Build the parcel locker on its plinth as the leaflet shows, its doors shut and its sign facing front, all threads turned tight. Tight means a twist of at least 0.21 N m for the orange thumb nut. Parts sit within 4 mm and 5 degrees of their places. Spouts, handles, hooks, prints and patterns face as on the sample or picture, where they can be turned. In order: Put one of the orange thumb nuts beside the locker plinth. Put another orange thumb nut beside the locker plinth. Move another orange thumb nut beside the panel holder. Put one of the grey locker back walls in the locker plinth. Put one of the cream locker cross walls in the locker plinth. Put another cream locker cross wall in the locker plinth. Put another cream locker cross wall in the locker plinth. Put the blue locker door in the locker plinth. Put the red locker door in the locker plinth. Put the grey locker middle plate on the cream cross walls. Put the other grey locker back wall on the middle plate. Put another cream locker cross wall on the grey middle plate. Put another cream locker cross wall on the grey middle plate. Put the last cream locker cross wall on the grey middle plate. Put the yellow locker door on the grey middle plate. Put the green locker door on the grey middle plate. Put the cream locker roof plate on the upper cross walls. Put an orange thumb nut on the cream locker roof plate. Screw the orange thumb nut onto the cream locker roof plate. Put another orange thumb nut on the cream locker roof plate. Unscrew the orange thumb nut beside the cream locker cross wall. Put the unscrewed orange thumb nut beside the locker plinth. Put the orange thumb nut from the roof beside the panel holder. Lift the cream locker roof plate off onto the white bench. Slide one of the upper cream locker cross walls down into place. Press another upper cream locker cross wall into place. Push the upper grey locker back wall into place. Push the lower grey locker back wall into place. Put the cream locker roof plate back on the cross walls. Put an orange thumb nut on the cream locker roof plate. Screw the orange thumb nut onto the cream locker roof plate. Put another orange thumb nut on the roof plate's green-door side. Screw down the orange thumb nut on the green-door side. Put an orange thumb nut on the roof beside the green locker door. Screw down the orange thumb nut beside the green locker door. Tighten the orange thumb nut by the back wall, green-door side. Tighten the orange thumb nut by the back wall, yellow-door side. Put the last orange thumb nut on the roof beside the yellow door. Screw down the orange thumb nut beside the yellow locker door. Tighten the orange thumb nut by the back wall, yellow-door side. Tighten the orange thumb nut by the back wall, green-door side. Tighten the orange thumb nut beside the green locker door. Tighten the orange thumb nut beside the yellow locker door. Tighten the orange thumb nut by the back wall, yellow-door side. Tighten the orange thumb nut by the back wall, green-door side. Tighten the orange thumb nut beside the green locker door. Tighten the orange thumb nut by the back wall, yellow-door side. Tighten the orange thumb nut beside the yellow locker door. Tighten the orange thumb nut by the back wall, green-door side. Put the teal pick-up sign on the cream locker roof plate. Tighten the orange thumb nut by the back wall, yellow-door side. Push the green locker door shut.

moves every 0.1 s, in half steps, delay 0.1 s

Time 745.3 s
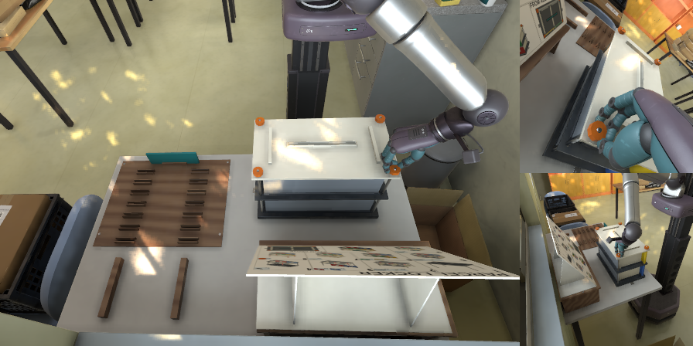C556 R582669366498600502401498516007t512534623i529565626m506547618r490543556l478542551e547568397

Rt505488501i500509499m501518504r500498502l500499501
Rt501489500i496508498m501523506r500499504l501497503
Rt497494501i495504500m501529508l500498504
Rt497500500i495499500m500525505r500499507l501498504
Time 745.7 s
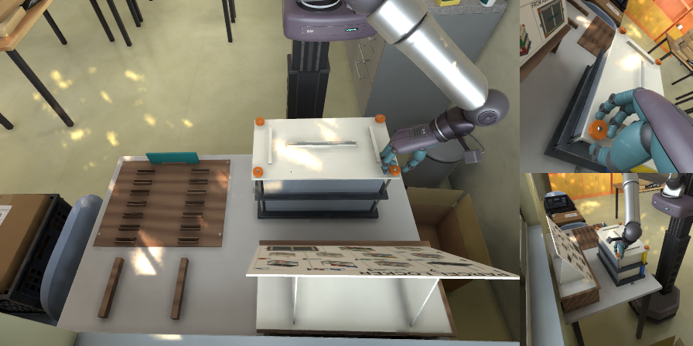C556 R583668365499600502401498516029t519522624i530573625m506559620r490541558l478541552e547568397

Ri497497501m500506502r500499505l501499505
Rt498502500i498498500m500496500r500499505
R492482500498500498500m500492500r500500502l500501503
R484460494496498498500t499500500i499500500l500500502
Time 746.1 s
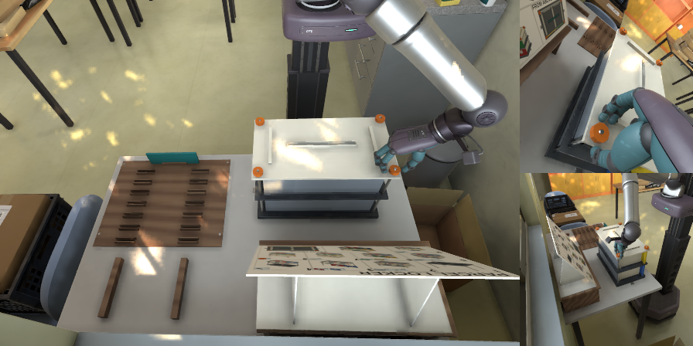C556 R582669365499600502401499516037t515522624i525572625m506575625r490540565l479539558e546567397

R456446493496496498500r500500501l500500501
R424448499498492498500
R392462504500490500500
R376474506500488500500
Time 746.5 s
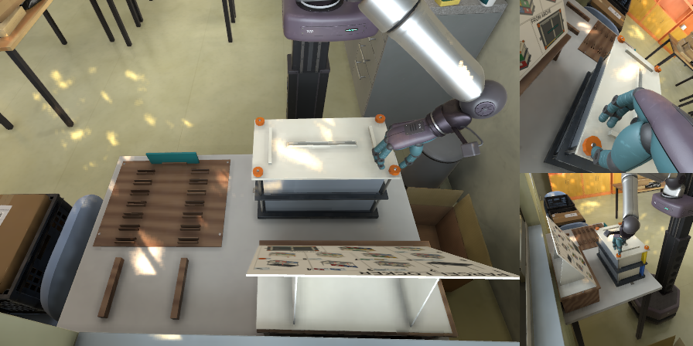C556 R574661364500600500401500513036t515522624i524572626m506572625r490540566l479539559e537558399

R368486506500488500500
R366492505500490500500
R364494507500490500500
R362494507500490500500
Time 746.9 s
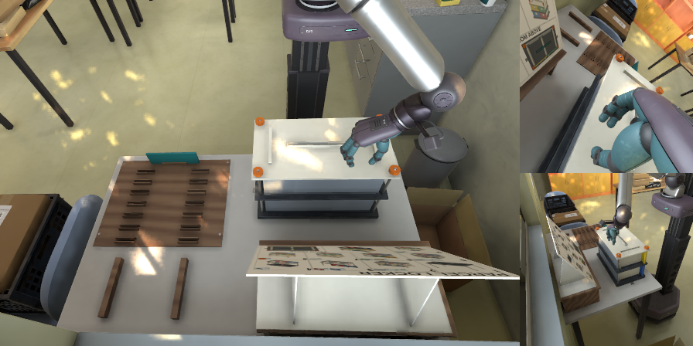C556 R552659364500600500400500507036t515522624i524572626m506572625r490540566l479539559e522551405

R362496507500490500500
R362498507500490500500
R364498505500490502500e423478547
R364498505500490502500
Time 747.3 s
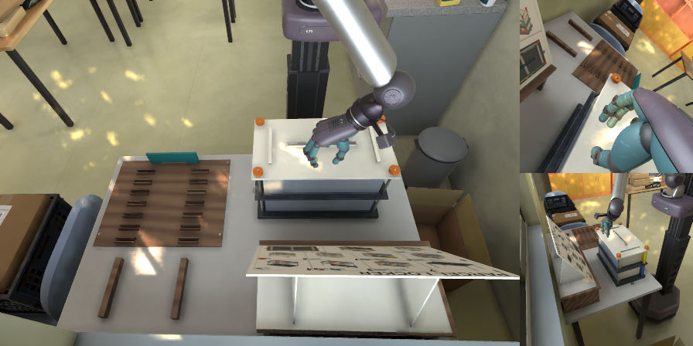C556 R529658365501600500400501501036t515522624i524572626m506572625r490540566l479539559e508545412

R366498505500490500500
R370500508500490500500
R378504508500490500500
R388510508500490500500
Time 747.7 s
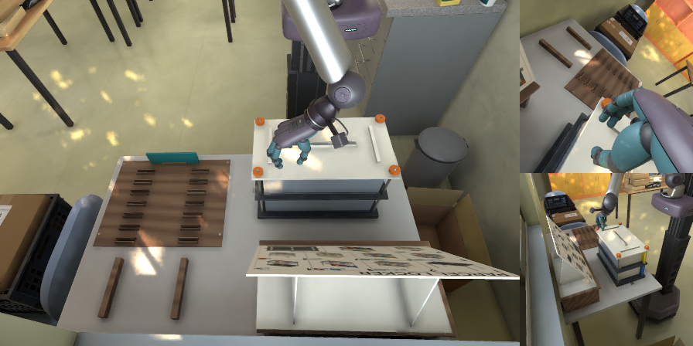C556 R507658366500600500400500495036t515522624i524572626m506572625r490540566l479539559e497543421

R410522506500492500500
R434534505500494502500
R462544503498496502500
R480548502498496502500
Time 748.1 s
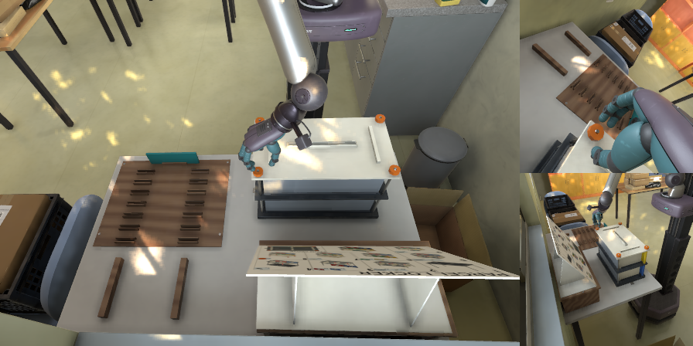C556 R492662366500600501401500490036t515522624i524572626m506572625r490540566l479539559e492545423

R494538502
R500522502500498500500
hold
hold
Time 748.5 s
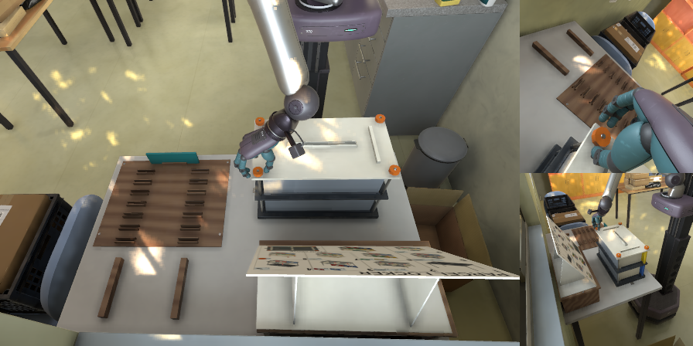C556 R491668366500600500401500488036t515522624i524572626m506572625r490540566l479539559e492548421

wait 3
R502498502
hold
hold
R502498502500502500500t500504500i500495500m500495500
hold
R502500502500506500500t500504500i500494500m500495500
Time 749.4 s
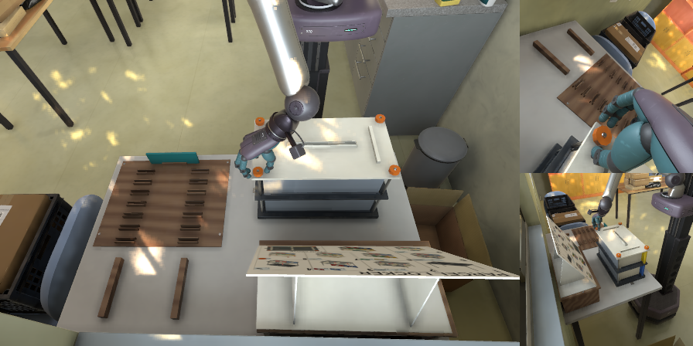C556 R491668366500600500401500489032t515523624i524570626m506570625r490540566l479539559e492548421

R500500502500510500500t500504500i500494500m500495500
R500500502500520500500i500494500m500495500e498514492
R500498502500530500500t500504500i500494500m500495500
R502498502500536500500t501506499i499497499m500497499
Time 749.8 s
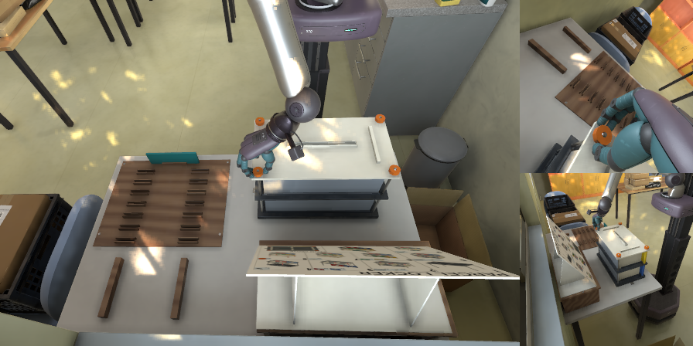C556 R491669366500600500400500496023t515526624i524564626m506565626r490540566l479539559e492550420

R502498502500540500500t503520494i498491497m499491496r500500497l500501498
R502498502500540500500t505532487i497485494m499485492l501500497
R500498504500540500500t506534485i497482493m499484492r500500497l501501497
R500498504500540500500t507535485i497480492m500482492r500500497l501501498
